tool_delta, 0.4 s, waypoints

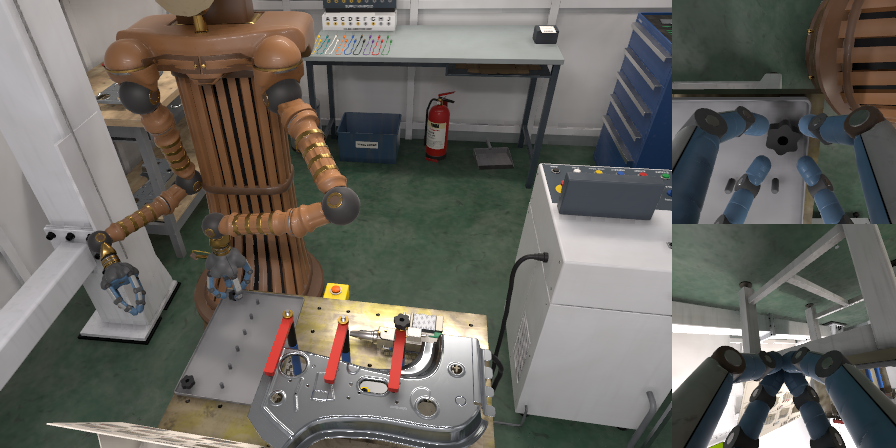R -768 1240 1143, 51 58 -64, 74 -67 -2, 6, tips 0 -14 178, 11 -2 179, 1 11 179, -10 -1 179. L -421 1186 1167, 1 100 0, -56 0 83, 50, tips 0 35 179, 35 0 179, 0 -35 179, -35 0 178. Base. Camera 1233, -3 62 79, 100 5 0

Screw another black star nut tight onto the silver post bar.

R500501500500500500494t500502499i496500498m500497498r504501498 L500500516499501500501t500500500i500499500m500500500 B500500500
